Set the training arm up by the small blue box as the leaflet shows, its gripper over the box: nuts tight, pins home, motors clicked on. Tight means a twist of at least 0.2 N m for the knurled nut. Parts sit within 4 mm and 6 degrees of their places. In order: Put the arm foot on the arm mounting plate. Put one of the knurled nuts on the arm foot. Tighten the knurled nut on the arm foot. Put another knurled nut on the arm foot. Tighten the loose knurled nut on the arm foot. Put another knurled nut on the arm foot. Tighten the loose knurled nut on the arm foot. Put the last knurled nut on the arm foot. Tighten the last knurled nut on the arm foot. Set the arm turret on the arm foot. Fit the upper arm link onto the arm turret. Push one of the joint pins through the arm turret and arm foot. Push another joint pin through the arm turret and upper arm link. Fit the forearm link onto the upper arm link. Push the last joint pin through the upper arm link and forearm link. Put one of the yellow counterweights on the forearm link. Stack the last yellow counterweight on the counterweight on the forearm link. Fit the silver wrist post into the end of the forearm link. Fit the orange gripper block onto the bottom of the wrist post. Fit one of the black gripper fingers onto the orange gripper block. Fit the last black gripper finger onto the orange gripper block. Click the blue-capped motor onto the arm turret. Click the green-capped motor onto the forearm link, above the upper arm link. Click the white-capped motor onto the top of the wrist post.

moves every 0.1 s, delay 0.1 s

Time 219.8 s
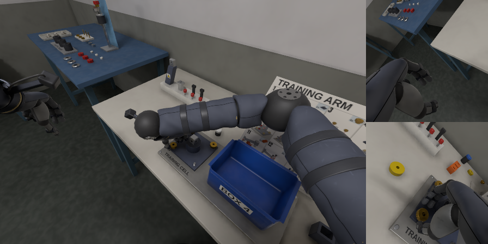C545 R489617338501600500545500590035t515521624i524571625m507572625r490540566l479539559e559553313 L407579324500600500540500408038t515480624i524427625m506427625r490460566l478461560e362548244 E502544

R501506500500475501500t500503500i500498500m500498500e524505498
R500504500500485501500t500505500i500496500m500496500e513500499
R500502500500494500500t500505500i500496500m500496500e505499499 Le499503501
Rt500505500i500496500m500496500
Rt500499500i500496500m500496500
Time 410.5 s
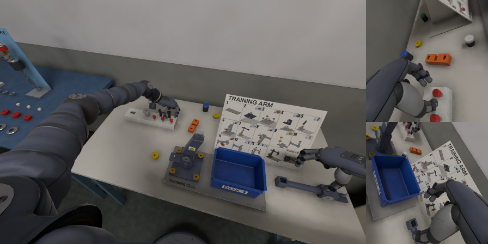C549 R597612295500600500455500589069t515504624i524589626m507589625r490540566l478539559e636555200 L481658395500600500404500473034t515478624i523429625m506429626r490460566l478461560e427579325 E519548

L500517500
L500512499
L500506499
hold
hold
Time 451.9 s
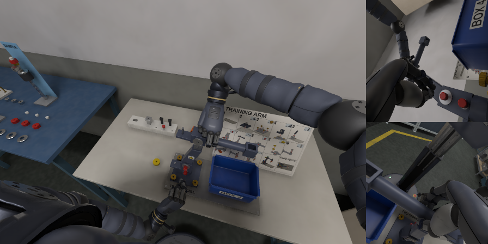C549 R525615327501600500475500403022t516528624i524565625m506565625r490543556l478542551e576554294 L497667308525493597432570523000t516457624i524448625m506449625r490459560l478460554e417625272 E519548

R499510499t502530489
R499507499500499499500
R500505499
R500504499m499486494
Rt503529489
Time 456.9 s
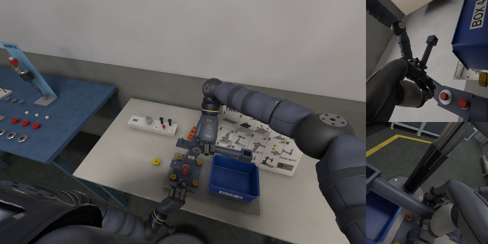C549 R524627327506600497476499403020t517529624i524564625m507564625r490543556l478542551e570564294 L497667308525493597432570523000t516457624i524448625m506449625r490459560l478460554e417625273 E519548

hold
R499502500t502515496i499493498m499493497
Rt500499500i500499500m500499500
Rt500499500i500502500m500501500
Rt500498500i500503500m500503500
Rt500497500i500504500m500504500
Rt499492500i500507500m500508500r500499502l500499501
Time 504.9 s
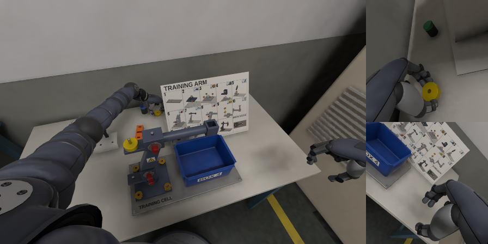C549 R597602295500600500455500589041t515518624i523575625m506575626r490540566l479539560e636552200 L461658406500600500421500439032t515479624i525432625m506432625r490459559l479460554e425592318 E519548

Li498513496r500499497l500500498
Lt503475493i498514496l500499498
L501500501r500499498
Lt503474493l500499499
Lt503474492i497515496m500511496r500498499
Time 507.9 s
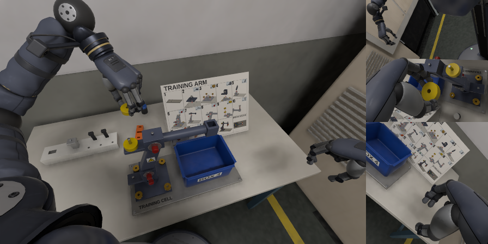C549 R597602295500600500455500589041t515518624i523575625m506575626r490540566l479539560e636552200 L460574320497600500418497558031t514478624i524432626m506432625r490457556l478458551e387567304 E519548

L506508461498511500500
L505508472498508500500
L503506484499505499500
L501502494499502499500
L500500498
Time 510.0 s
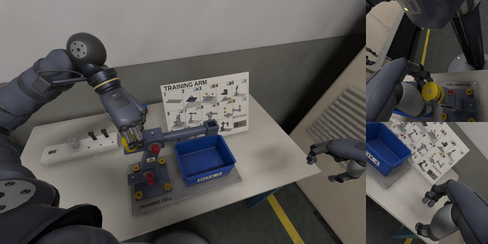C549 R597602295500600500455500589041t515518624i523575625m506575626r490540566l479539560e636552200 L462586307497600496427501568031t515478624i524432626m506432625r490457556l478458551e383569298 E519548

hold
hold
Lt501479494i498513496m501509496
Lt500493499i499505499m500503499
Lt500501500i500499500m500499500
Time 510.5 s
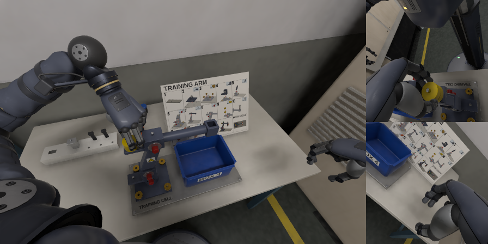C549 R597602295500600500455500589041t515518624i523575625m506575626r490540566l479539560e636552200 L463586307497600496427500568032t515479624i524431626m506432625r490457556l478458551e383569298 E519548

Lt500502500i500498500m499498500
Lt500502500i500496500m500497500
Lt500503500i500496500m500496500
Lt500509500i500489500m500489500r500502504l501502502
Lt500507500i499491500l500501503
Lt500504500i499494500m501493500r500502507l501502506
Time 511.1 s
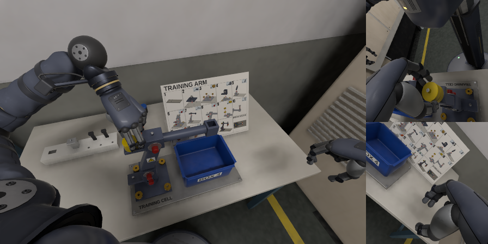C549 R597602295500600500455500589041t515518624i523575625m506575626r490540566l479539560e636552200 L463586307497600496427501568051t515487624i524420626m505421625r490458559l478460553e383569298 E519548

Lr500500504
L500499500r500500502l500500503
L500490500r500500502l500500502
L500480500l500500502
L500477499
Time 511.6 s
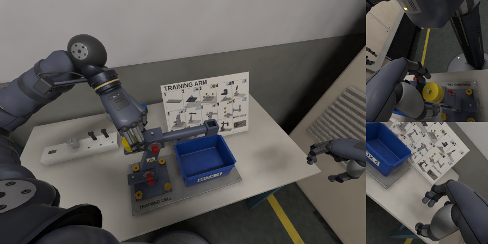C549 R597602295500600500455500589041t515518624i523575625m506575626r490540566l479539560e636552200 L463583307497600496427501568054t515488624i524419626m506419625r490459563l478460558e385569300 E519548

L500479499r500500502e505494508
L500487500
Lr500501501
Lr500501501
hold
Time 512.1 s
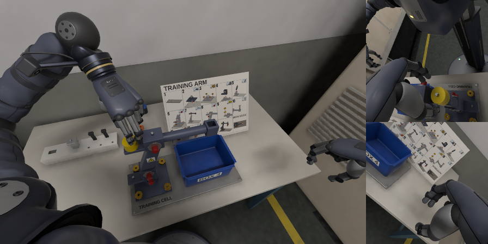C549 R597602295500600500455500589041t515518624i523575625m506575626r490540566l479539560e636552199 L463576307497600496427501568054t515488624i524419626m507419625r490460566l479461559e386567302 E519548

L499500498500499500500t500499500
L494499489500494500500t500494500i500503500m500503500r500500499
L487499481500490500500t500499500i500500499m500501500r499500500
L480502483500488499500t500495500i500503500m500503500r500500499
L476505490500489499500t500502500i500499500m500499500r500500501
L474507494501489500500e476434435
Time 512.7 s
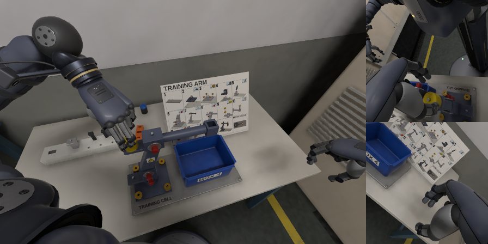C549 R597601295500600500455500589041t515518624i523575625m506575626r490540566l479539560e636552200 L455577300499600496417501555048t515484625i524421626m506421625r490460566l479461559e372551282 E519548

L472509497501488500500i500499500m500499500e486438433
L461515503501485500500e495449432
L449521509501483500500
L444524514501482499500
L444527519501483500500
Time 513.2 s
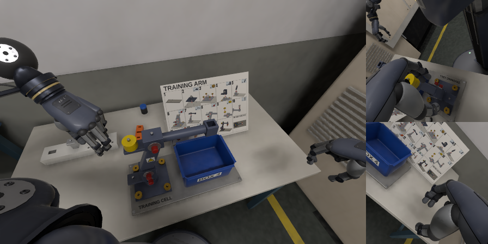C549 R597602295500600500455500589041t515518624i523575625m506575626r490540566l479539560e636552200 L435585302500600497405501532051t515486624i524420626m506420625r490460566l479461559e369526248 E519548

L447528523500485501500
L449529525500486501500
L451530527501486501500
L452531529501486501500
L454532532501487501500
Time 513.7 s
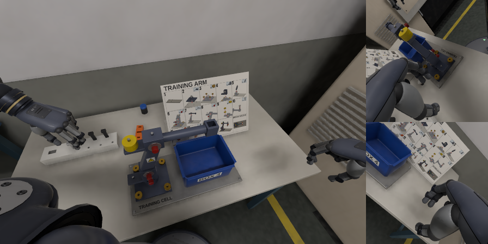C549 R597602295500600500455500589041t515518624i523575625m506575626r490540566l479539560e636552200 L403603316501600498400501501051t515486624i524420626m506420625r490460566l479461559e369529248 E519548

L456533534501487501500
L460534536501487501500
L463535537500488501500
L468534535500490501500
L475530533501491501500
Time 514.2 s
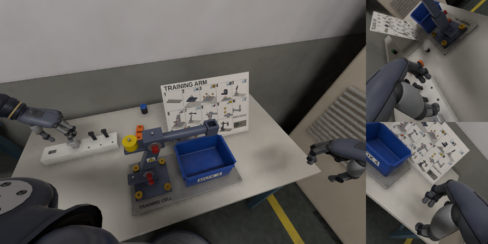C549 R597601295500600500455500589041t515518624i523575625m506575626r490540566l479539560e636552199 L381621334500600499403500478051t515486624i524420626m506420625r490460566l479461559e367540263 E519548

L483523527501493500500
L491516519501496500500
L497508510
L500503503500499501500
hold
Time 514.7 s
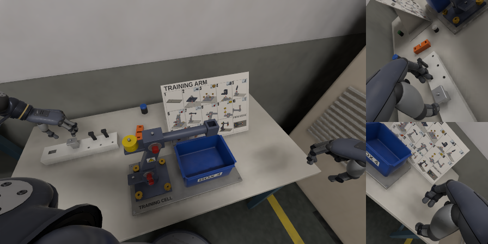C549 R597601295500600500455500590041t515518624i523575625m506575626r490540566l479539560e636552199 L375629342500600500404500471051t515486624i524420626m506420625r490460566l479461559e368547271 E519548

hold
L501507501
L501516501
L501520501
L501520501
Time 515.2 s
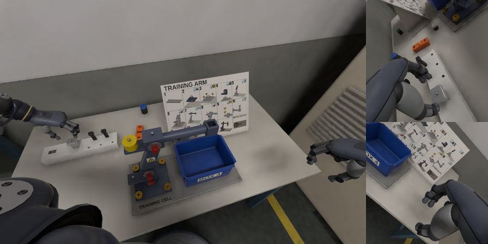C549 R597601295500600500455500589041t515518624i523575625m506575626r490540566l479539560e636552199 L375635342500600500405500470051t515486624i524420626m506420625r490460566l479461559e369549273 E519548

L500517500
L500512500
hold
L500501499
Lt500495500i500504500m500504500
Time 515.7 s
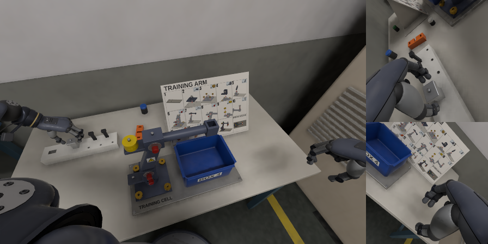C549 R597601295500600500455500589041t515518624i523575625m506575626r490540566l479539560e636552199 L375640342500600500405500470051t515486624i524420626m506420625r490460566l479461559e370551275 E519548

Li500505500m500505500
L500500500t500495500i500505500m500505500
Lt500496500i500505500m500505500
Lt500496500i500506500m500505500
Lt500496500i500506500m500505500
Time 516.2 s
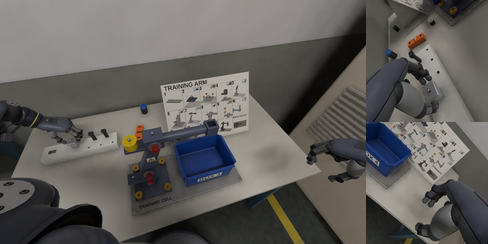C549 R597601295500600500455500589041t515518624i523575625m506575626r490540566l479539560e636552199 L375640342500600500405500470039t515480625i524426626m506427625r490460566l479461559e370551275 E519548

Lt500496500i500506500m500505500
Lt499500500i500503500m500505500
Lt500494499i500503499m500502499r500500499
Lt501482496i499507498m500506498r500500497l500500498
Lt503471491i499512496m499510495
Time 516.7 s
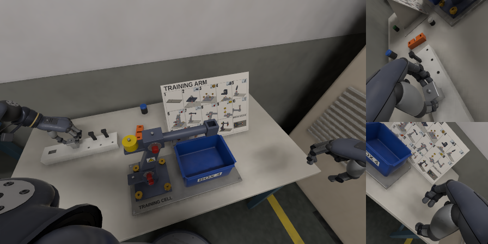C549 R597602295500600500455500589041t515518624i523575625m506575626r490540566l479539560e636552200 L375640342500600500405500470033t515479625i524431626m507431625r490460566l479461559e370551275 E519548

Lt503471491i498514496m499513495r500500497l501500497
Lt503471491i498516496m499514495r500500497
Lr500500497l501499498
Lr500500497l501499498
Lr500500497l500500498
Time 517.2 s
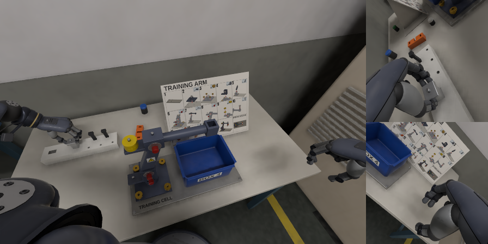C549 R597601295500600500455500589041t515518624i523575625m506575626r490540566l479539560e636552200 L375640342500600500405500470030t515477624i524432626m506431625r490460560l479460555e370551275 E519548

Ll500500498
L500498500r500499497l500500498
L500488500
L500477500l500499498
L500471500
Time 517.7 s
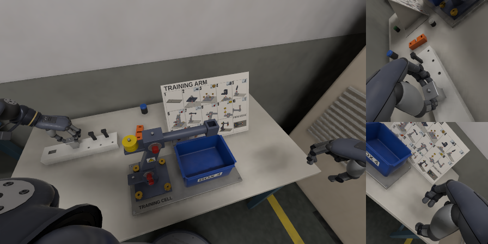C549 R597601295500600500455500589041t515518624i523575625m506575626r490540566l479539560e636552199 L375635342500600500405500470030t515477624i524432626m506431625r491459557l479460552e369549273 E519548

L503467499r499499499
L510464499
L518461498
L527457496r500498499l500499499
L535455495
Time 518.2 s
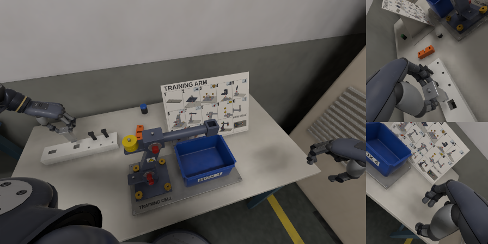C549 R597601295500600500455500589041t515518624i523575625m506575626r490540566l479539560e636552199 L385612341499600500405499470030t515477624i524432626m506432625r490458556l478458551e368541264 E519548

L541456494
L544458494
L546461494
L548464494e501492496
L549466493e502493501
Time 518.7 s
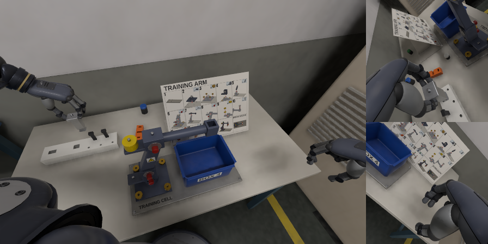C549 R597601295500600500455500589041t515518624i523575625m506575626r490540566l479539560e636552200 L407593339499600500405499470030t515477624i524432626m506432625r490457556l478458550e368535258 E519548

L551469493
L552471493499501500500
L553472493
L554473493
L554475493
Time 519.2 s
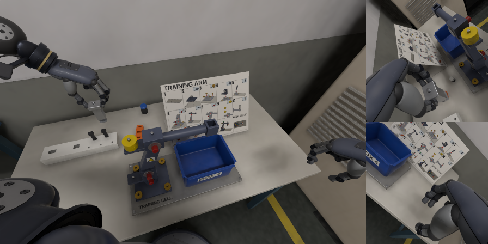C549 R597601295500600500455500589041t515518624i523575625m506575626r490540566l479539560e636552200 L436576335498600499404498471030t515477624i524432626m506432625r490457556l478458550e369539267 E519548

L554477493
L554479493e524555564
L555481493e540550571
L557481493e549533568
L559483492
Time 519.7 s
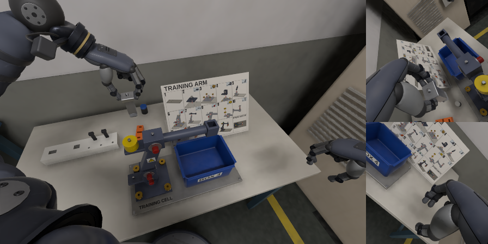C549 R597602295500600500455500590041t515518624i523575625m506575626r490540566l479539560e637552199 L466566332499600499404499471030t515477624i524432626m506432625r490457556l478458550e385563301 E519548

L560484491
L559487491
L559490492500500500500
L559493492
L559496492500500500500
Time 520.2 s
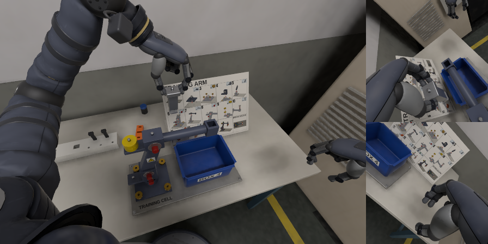C549 R597602295500600500455500589041t515518624i523575625m506575626r490540566l479539560e636552199 L499559328498600499404498471030t515477624i524432626m506432625r490457556l478458550e415561325 E519548

L553502492
L546507493
L533510496
L520510498
L509507499
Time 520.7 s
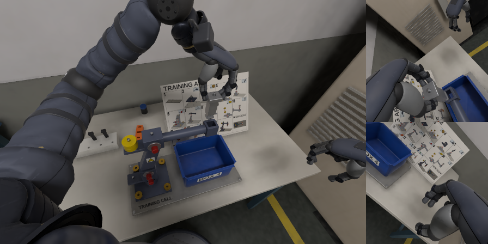C549 R597602295500600500455500589041t515518624i523575625m506575626r490540566l479539560e636552200 L521563325497600499404497471030t515477624i524432626m506432625r490457556l478458550e434560331 E519548

L502502499499500500500
hold
L500499500
L500500500
L499505500500500499500
L498510499
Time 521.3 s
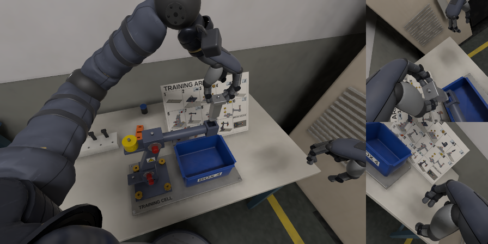C549 R597602295500600500455500589041t515518624i523575625m506575626r490540566l479539560e636552199 L521564325498600498404497471030t515477624i524432626m506432625r490457556l478458550e435561331 E519548

L498510499500501499500
L500508499
L500507500500500500500
L500507500
hold
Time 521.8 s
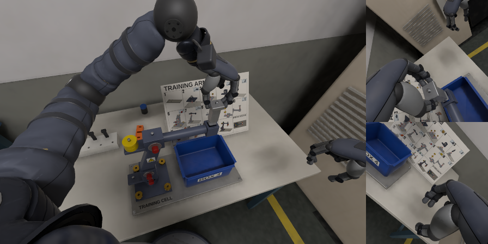C549 R597602295500600500455500589041t515518624i523575625m506575626r490540566l479539560e636552200 L521569325498600498404498471030t515477624i524432626m506432625r490457556l478458550e433565330 E519548

hold
hold
hold
L500509500
L499518500
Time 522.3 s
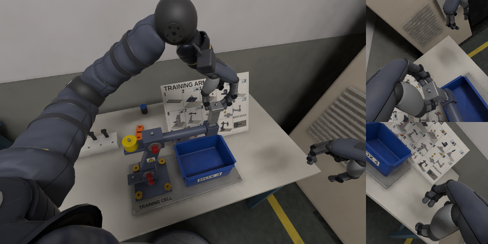C549 R597602295500600500455500589041t515518624i523575625m506575626r490540566l479539560e636552200 L521572325498600498404498471030t515477624i524432626m506432625r490457556l478458550e432566330 E519548

L499522499
L499522500
L499522499
L499519500
L500514500
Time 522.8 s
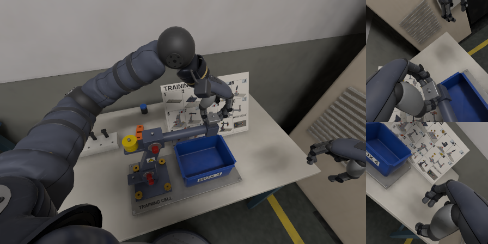C549 R597602295500600500455500589041t515518624i523575625m506575626r490540566l479539560e636552199 L521583325499600498404498471030t515477624i524432626m506432625r490457556l478458550e429573327 E519548

L500509499
L500504499
hold
hold
L499500500t501478494i499512497m500510497
Lt500492499i500504499m500504499
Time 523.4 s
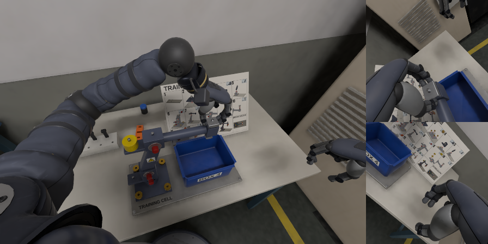C549 R597602295500600500455500589041t515518624i523575625m506575626r490540566l479539560e636552200 L521585325498600498404498471030t515477624i524432626m506431625r490457556l478458550e428575327 E519548

Lt500501500i500499500m500499500
L500500500t500502500i500498500m500498500
Lt500503500i500497500m500497500
Lt500504500i500496500m500496500
Lt500507500i500491500m500492500r500502504l500502504
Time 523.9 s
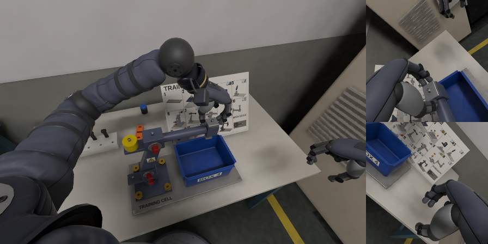C549 R597602295500600500455500589041t515518624i523575625m506575626r490540566l479539560e636552200 L521586325498600498404498471038t515481625i524428626m506428626r490457556l478458550e428575327 E519548

Li500493500r500501504l501503504
Lt500503500r500502507l500501504
Lr500500504l500500502
L500498500r500500504l500500502
L500489500r500500502
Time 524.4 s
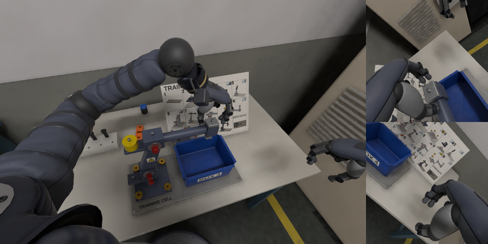C549 R597602295500600500455500589041t515518624i523575625m506575626r490540566l479539560e636552200 L521585325499600498404498471050t515486625i524421626m506421626r490459563l478460555e428575327 E519548

L500480500r500500502l500500502
L500477499
L500479499r500500502l500500502
L499487500r500501501
Lr500501501
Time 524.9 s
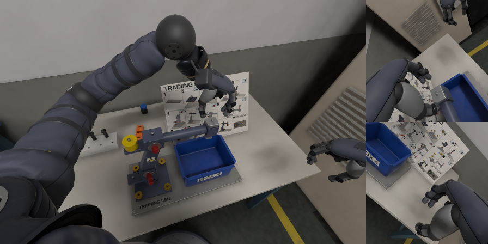C549 R597602295500600500455500589041t515518624i523575625m506575626r490540566l479539560e636552200 L521575325499600498404498471050t515485625i524421626m506421626r490459566l478460558e431569329 E519548

Ll501500501
L500500500
L500499500
L500492500l500501501
L500484499
L500478499
